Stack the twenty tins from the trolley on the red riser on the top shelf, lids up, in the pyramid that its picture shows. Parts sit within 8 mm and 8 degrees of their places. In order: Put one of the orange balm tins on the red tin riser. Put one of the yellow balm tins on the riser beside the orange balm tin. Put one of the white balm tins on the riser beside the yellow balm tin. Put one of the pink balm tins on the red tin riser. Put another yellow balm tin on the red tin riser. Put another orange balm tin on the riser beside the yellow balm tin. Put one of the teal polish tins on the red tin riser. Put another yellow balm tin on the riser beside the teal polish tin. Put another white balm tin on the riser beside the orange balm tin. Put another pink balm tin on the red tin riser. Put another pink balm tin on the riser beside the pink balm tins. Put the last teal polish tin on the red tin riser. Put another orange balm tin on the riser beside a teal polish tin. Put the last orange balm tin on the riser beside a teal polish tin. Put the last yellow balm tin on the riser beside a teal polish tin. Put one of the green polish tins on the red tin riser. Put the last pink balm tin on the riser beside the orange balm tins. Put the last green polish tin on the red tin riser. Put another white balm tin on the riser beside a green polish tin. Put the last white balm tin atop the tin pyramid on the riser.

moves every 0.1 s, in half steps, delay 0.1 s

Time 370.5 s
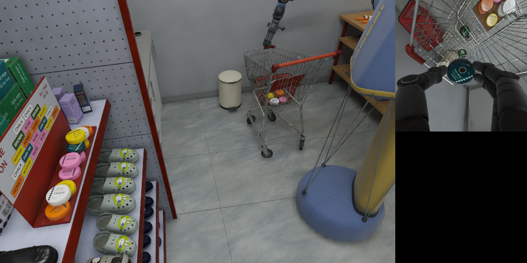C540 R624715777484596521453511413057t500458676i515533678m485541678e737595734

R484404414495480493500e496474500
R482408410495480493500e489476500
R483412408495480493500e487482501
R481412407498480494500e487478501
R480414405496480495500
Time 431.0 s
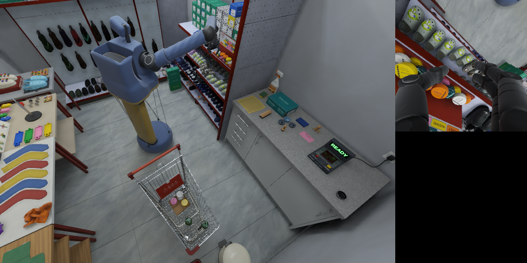C553 R550734728505599509408501539056t500460676i515538678m485538678e523636614

R429552406504500502500
R433554410504500502500e517558402
R438552414504500500500e511554408
R446544426504500500500e508552420
R456536440e506546438
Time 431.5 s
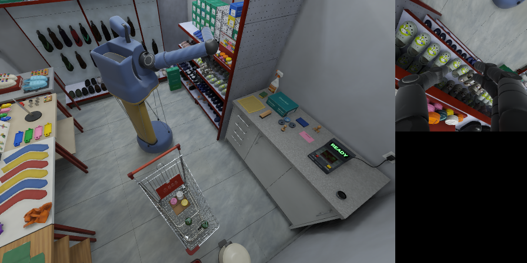C553 R531749702507599515408501539056t500460676i515538678m485538678e528652581

R470524460e504532460
hold
R496500498
hold
hold
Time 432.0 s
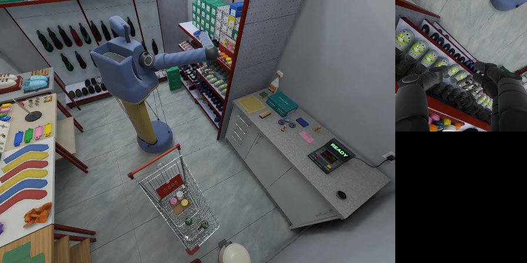C553 R526753696507599516408500539056t500460676i515538678m485538678e528656576

R496496498
hold
B498498495
B493493486
B487488476
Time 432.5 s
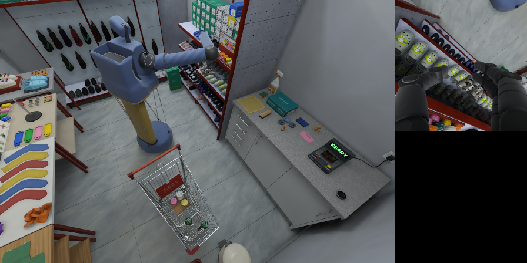C553 R527754693507599515408500540056t500460676i515538678m485538678e528656571

B483484467
B478480457
B473477449
B469473441
B466470434
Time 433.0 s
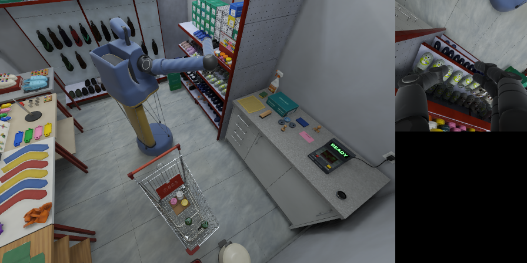C553 R537754654509599514414500552056t500460676i515538678m485538678e522656535

B463468428
B460466423
B458465420
B456464418
B456463418
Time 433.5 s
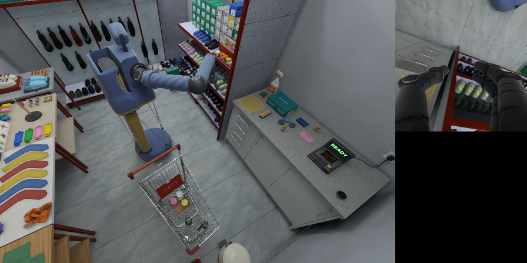C553 R540754564512599511433500575056t500460676i515538678m485538678e486656448

B457463418
B458465420
B458466422
B461467426
B465470432
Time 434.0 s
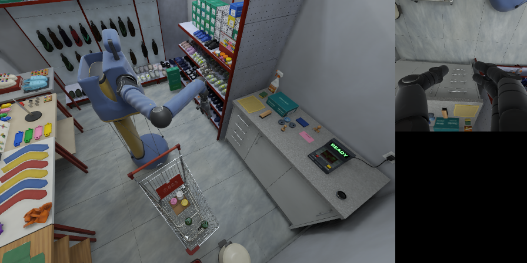C553 R519754486515599508456500590056t500460676i515538678m485538678e443656395

B468473439
B472475447
B476478454
B481484463
B486488472
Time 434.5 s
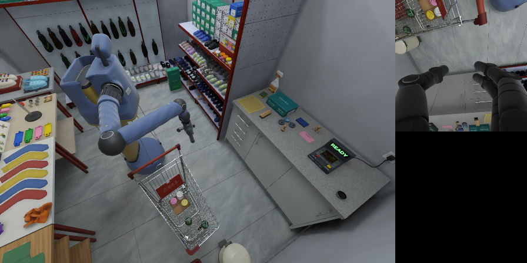C553 R488753429517599504476500597056t500460676i515538678m485538678e394655356

B492492483
B496496492
hold
hold
hold
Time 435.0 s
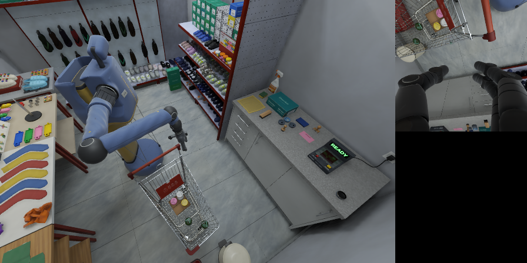C553 R477754415517599503482500598056t500460676i515538678m485538678e379655347

hold
R490516478500502500500
R488540456
R484562434498504500500
R482572422496506500500e458556470
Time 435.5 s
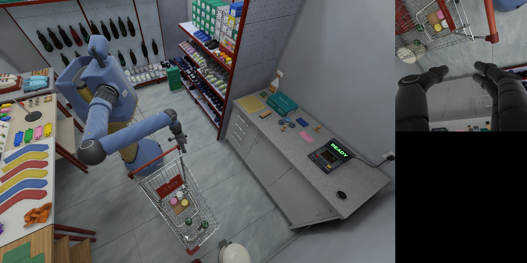C553 R476759409516599503483500599056t500460676i515538678m485538678e374663344

R480580416496508500500e454558470
R478586414496510500500e454560472
R477588412496510500500e456558476
R480588414496510500500
R482592416496510498500
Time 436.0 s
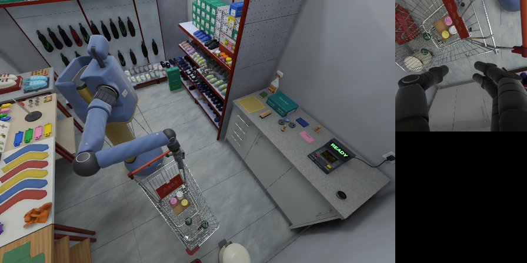C553 R471780388515599500490502599056t500460676i515538678m485538678e365674338

R482594416494510498500
R484596420494510500500
R486598424494510500500e492528496
R488602428494510498500e498520498
R490604434496512496500e510514502
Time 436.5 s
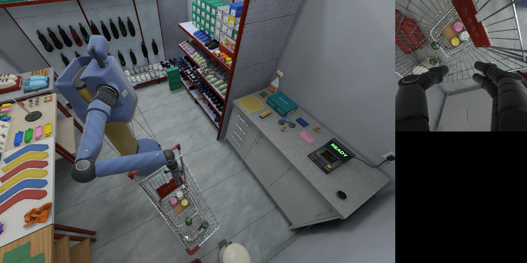C553 R466810363514599494500506600056t500460676i515538678m485538678e359686336

R494610444496512498500
R498612452496510498500
R502614466496508498500
R504612476496508496500e570516522
R504612486496508496500
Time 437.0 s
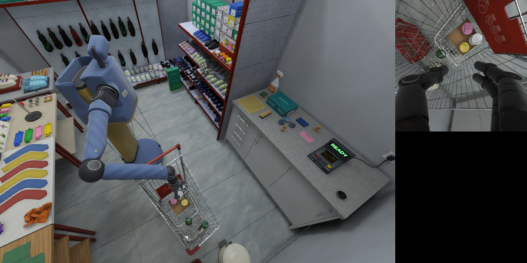C553 R465841350513599490509509599056t500460676i515538678m485538678e372689339

R506608494496508496500
R506610502496506498500
R508612508498506498500e588550541
R508614514498506498500e586562546
R510616518e586572552
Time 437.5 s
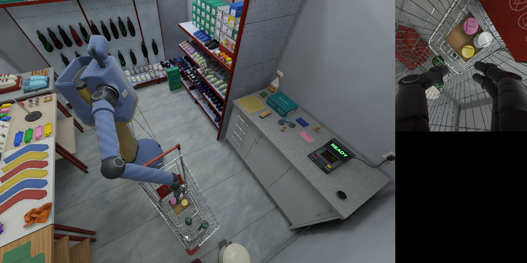C553 R466872348513598486516512598056t500460676i515538678m485538678e393700348

R510616518500502496500e576584552
R510608518e562586550
R508598514500500498500
R508576510e526580534
R506554506e506568520
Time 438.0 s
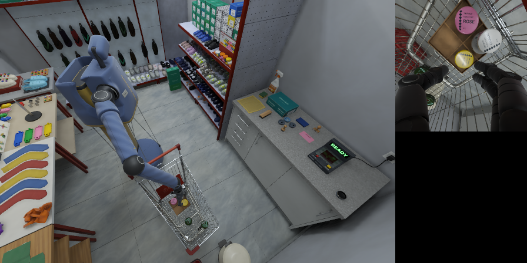C553 R468899350513598485518512598056t500460676i515538678m485538678e406716357

R502526504
hold
hold
hold
hold
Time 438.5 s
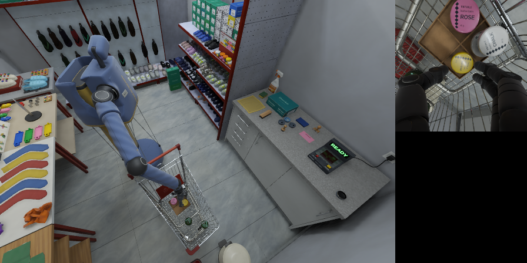C553 R469906350513598485518512598056t500460676i515538678m485538678e407724359

hold
R498496498
R498496496
hold
hold
R500508504e498524506
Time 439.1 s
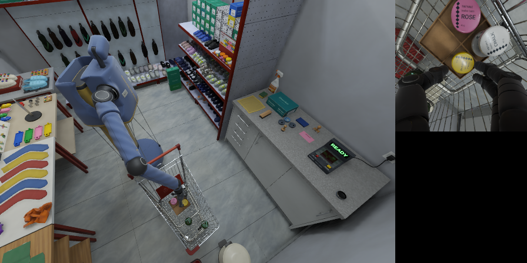C553 R469906349513598485518512598056t500460676i515538678m485538678e407724359

R502522504e494542508
R502528500e494548510
R502528500e492548510
R502522500e490544508
R500516500e494536508
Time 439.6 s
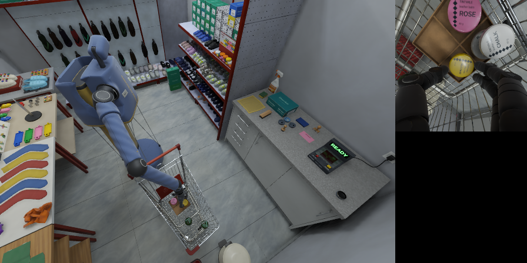C553 R470913350513598485518512598056t500460676i515538678m485538678e404733360

R500506498
hold
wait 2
Rt500505500i500495500m500495500
hold
Rt500505500i500495500m500495500
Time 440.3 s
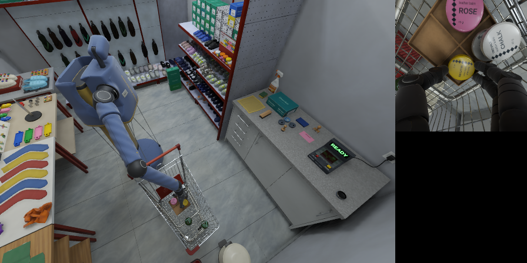C553 R470915349513598485518512598052t500462676i515536678m485536678e404735360

Rt500505500i500495500m500495500
Rt500505500i500495500m500495500
Rt500505500i500495500m500495500
Rt500505500i500495500m500495500
Rt500499500i500495500m500500499
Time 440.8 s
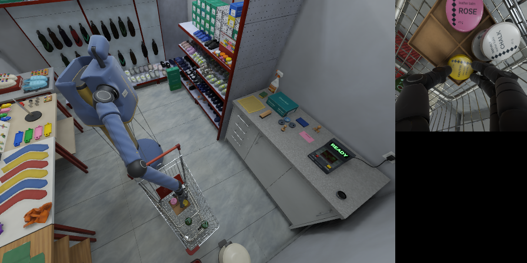C553 R470915349513598485518512598041t500468677i515531679m485531679e404735360

Ri500494500
Rt500505499i500496499m500496499
Rt500511497i500494498m500493499
Rt500515496i500491497m500490498
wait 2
R496480504e488502492
R494460506e472492478
R490434508e450480462
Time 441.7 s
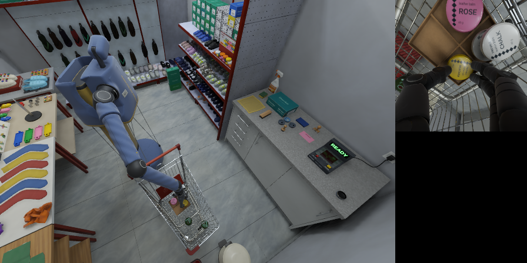C553 R470914349513598485518512598041t500467677i515530678m485531678e402734359

R490412510
R490390502
R492378496
R490372488502500502500
R490370488e446438464
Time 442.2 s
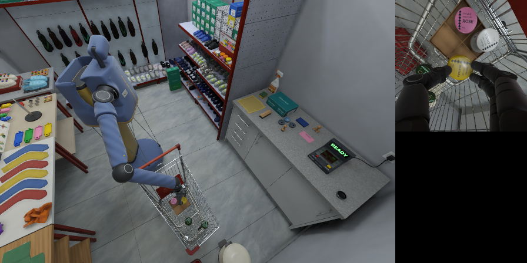C553 R468890350514598485518513598041t500467677i515530678m485531678e387721347

R492368490502496504500e446438468
R492368496502494504500e450450474
R492368502502494504500e452458478
R494368510502494504500e456462482
R494370518504494506500e462470486
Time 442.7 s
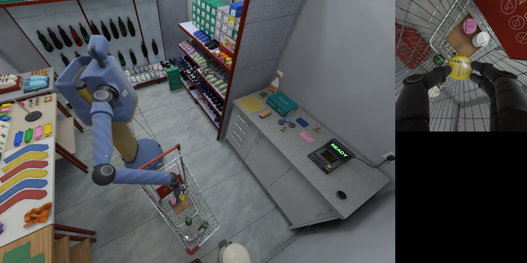C553 R465852349513598487513511599041t500467677i515530678m485531678e367703338

R494368526504494506500e468468488
R496372538504492506500
R502378548504492506500
R504380558504492506500
R506388564504492506500
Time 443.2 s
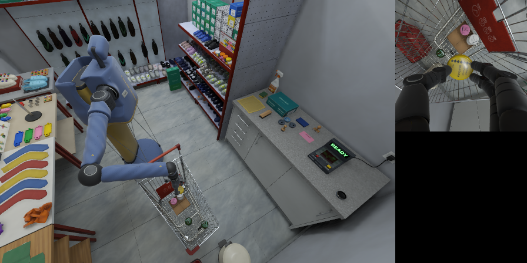C553 R465820357510599491506508600041t500467677i515530678m485531678e359697335

R508406562502494506500e524480506
R508426554502494504500
R508436550502494504500
R508428558504494504500
R512412574504494504500e540474514
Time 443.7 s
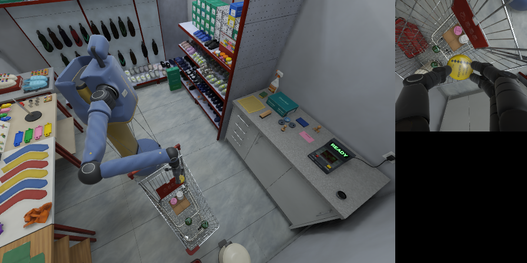C553 R467800370508599494500506600041t500467677i515530678m485531678e363693336

R512416572502494504500e542466514
R510434558502496504500e534460512
R506450544502496504500e528458512
R504454538502496502500e524462512
R506454542502496502500e524462512
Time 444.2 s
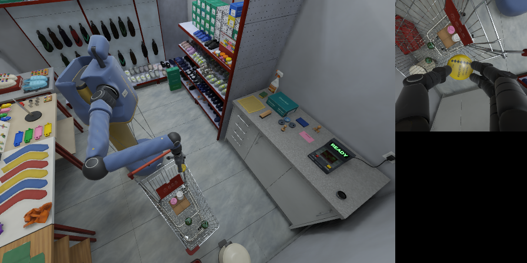C553 R470781386506600497495504600041t500467677i515530678m485531678e373682340

R508440556502496502500e534446520
R512426572502494502500e540432526
R514416582502494502500e546430532
R514416584504494504500e544430534
R512426576e538432534
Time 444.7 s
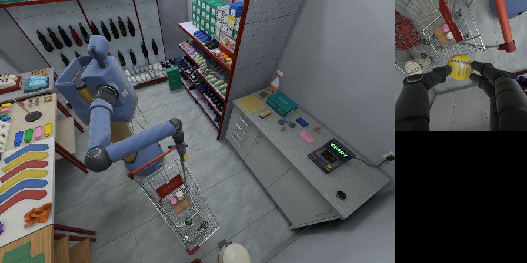C553 R474766401505600498491502600041t500467677i515530678m485531678e381669345

R510438562502496502500e530426536
R506460540e518446526
Re506478510
hold
R498498500
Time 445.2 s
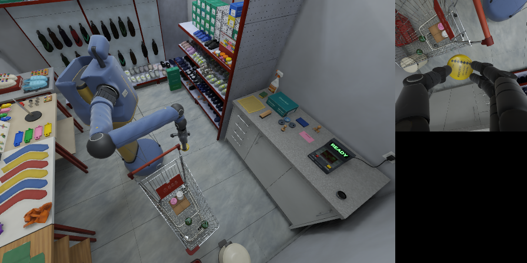C553 R477753414504600500488501599041t500467677i515530678m485531678e388653352

hold
hold
hold
R496496506
hold
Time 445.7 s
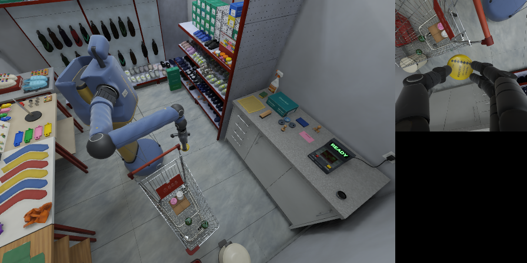C553 R477754414504600500488500599041t500467677i515530678m485531678e388653352

hold
R498496502
B501501502
B505505509
B509509519
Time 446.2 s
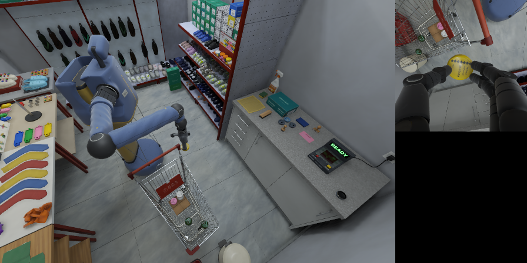C553 R478753417504600501487500599041t500467677i515530678m485531678e391653354

B514514529
B518519538
B522524546
B525527553
B528531561
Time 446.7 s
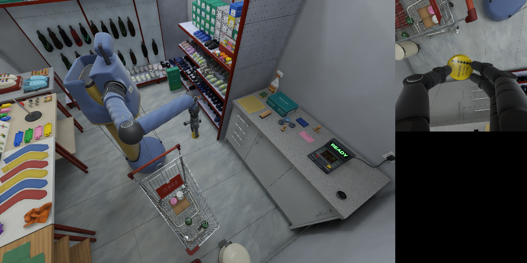C553 R504754455503600501472500596041t500467677i515530678m485531678e426653379

B531534567
B534537573
B535540578
B536542580
B538543583
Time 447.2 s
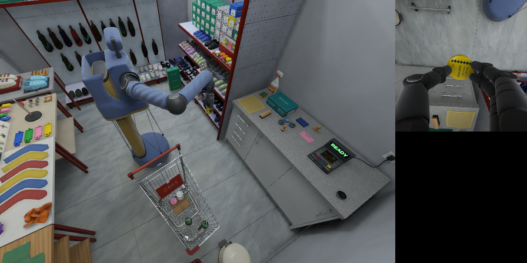C553 R533754531503600502447500585041t500467677i515530678m485531678e478653437

B538543583
B537543583
B537542581
B537542580
B535540576
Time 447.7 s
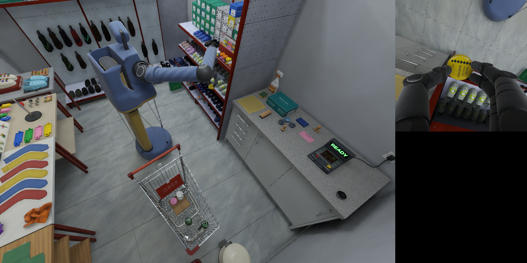C553 R540753622502600503424500565041t500467677i515530678m485531678e516653516

B532536571
B530534567
B527530560
B524526552
B521522544
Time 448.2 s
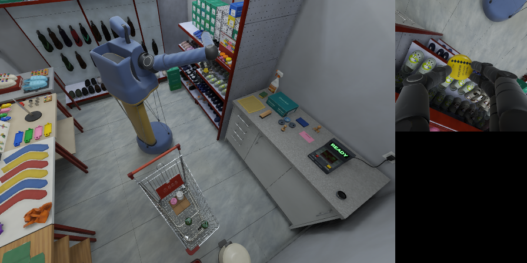C553 R528753687502600503412500547041t500467677i515530678m485531678e527653572

B517518536
B513514527
B508509517
B504504509
hold
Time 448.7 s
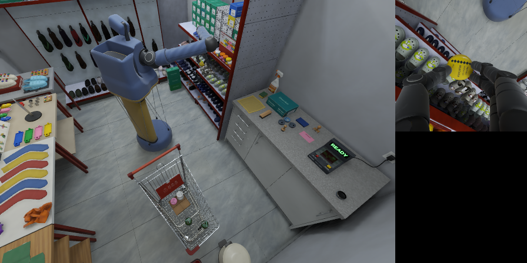C553 R517753717502600503407500537041t500467677i515530678m485531678e529653608

hold
hold
hold
R508484520
R524472536
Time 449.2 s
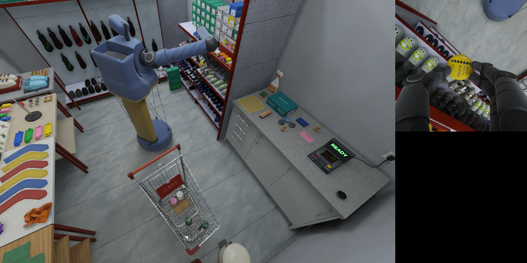C553 R517753717501600503407500537041t500467677i515530678m485531678e529653609

R538462550
R546458558e490474550
R554450568e486468562
R558448574500502498500e480460570
R562452574e472450576
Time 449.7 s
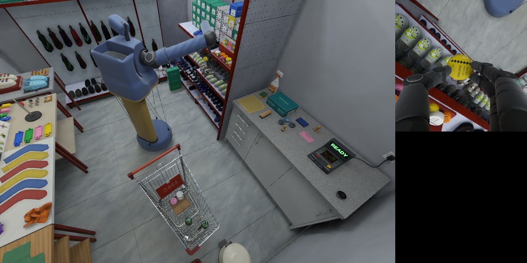C553 R532742734500600503407499538041t500467677i515530678m485531678e525644625

R566454574e468452580
R570454574e470466584
R572460574e473482590
R576466574e473492598
R578474572e471502604
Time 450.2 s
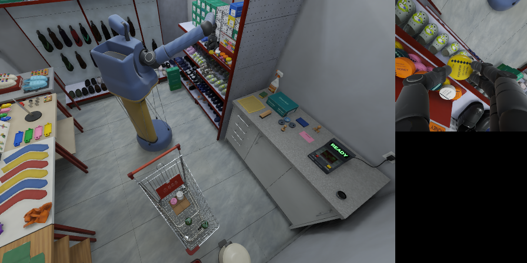C553 R552732754500600503408499538041t500467677i515530678m485531678e518635648

R576484568502502496500e469510606
R574494562
R564506550
R554514538
R538522522500500496500
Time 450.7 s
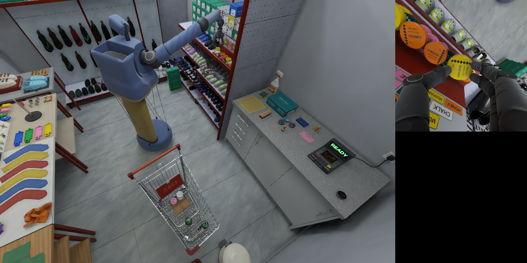C553 R572732769500600503408499539041t500467677i515530678m485531678e510639673

R524522512
R510514504
hold
hold
R494496498
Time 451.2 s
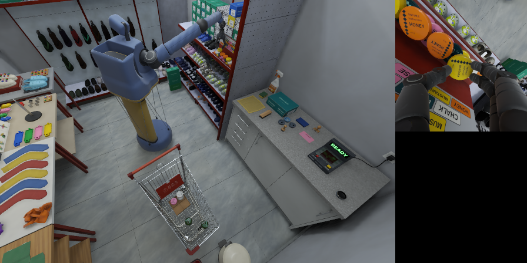C553 R576736771501600503408500539041t500467677i515530678m485531678e510642678

hold
hold
R496498500
R494498500
hold
